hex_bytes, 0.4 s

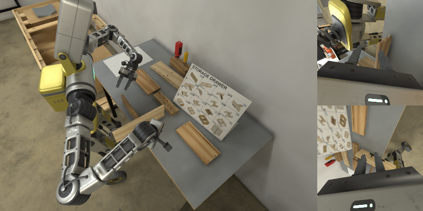R -3 716 372, 22 88 42, -41 48 -78, 24. L -239 847 781, -48 71 -51, 73 65 22, 50. Base. Camera 1001, 0 80 60, 100 0 0

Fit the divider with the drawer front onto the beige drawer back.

8067FB7F7800800800C8844C8A18DA35EC1E6478B3800800800
